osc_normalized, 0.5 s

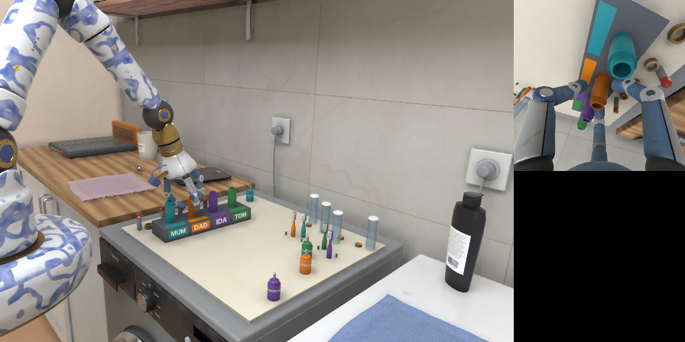R 521 77 84, 32 -8 -94, 23 97 -1, 42, tips 0 -29 147, 25 14 146, -25 14 146. Base. Camera -28 -754 441, 66 70 -26, 73 -68 3

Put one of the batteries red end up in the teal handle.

[-0.051, 0.034, 0.266, 0.006, 0.039, 0.001, 0.48, 0.000, 0.023, 0.000, -0.017, -0.007, 0.000, 0.013, -0.010, 0.000, 0.000, 0.000, 0.000]
